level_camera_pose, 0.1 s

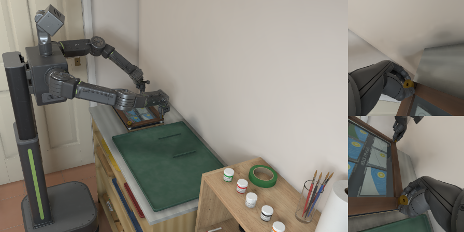R -12 1103 1797, 0 100 -1, 18 1 98, 16, tips 12 25 104, 20 54 105, 4 53 104, -9 33 54, -18 33 48. L -151 1102 2074, 0 100 0, -17 0 -98, 16, tips 15 -25 104, 20 -54 105, 4 -55 104, -9 -34 53, -17 -33 48. Base. Camera 2000, 3 52 85, 100 -6 0
R497776699500600499518501598016t500500500i500500500m500500500r500500500l500500500 L462775769500600500483500402016t500500500i500500500m500500500r500500500l500500500 B500500500

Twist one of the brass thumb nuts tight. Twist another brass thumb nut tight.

R497776699500600500557500582001t505531486i497481493m500487495r500500499l501501498 L462775769500600500443500418001t501471486i498516494m500515494r500500498l500500498
